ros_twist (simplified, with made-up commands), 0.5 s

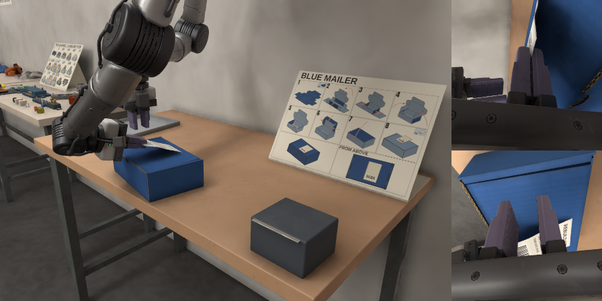R 258 -94 138, 0 0 -100, -88 -48 0, 24. L 248 19 118, -85 -46 -27, 24 13 -96, 0. Base. Camera 139 912 409, -12 -93 -34, -99 13 0

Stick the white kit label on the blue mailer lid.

right_twist: {linear: {x: 0.000, y: 0.000, z: 0.000}, angular: {x: 0.00, y: 0.00, z: 0.00}}
right_gripper: {position: 0.024}
left_twist: {linear: {x: 0.010, y: 0.006, z: -0.039}, angular: {x: 0.13, y: -0.25, z: 0.00}}
left_gripper: {position: 0.013}
cmd_vel: {linear: {x: 0.000, y: 0.000}, angular: {z: 0.000}}
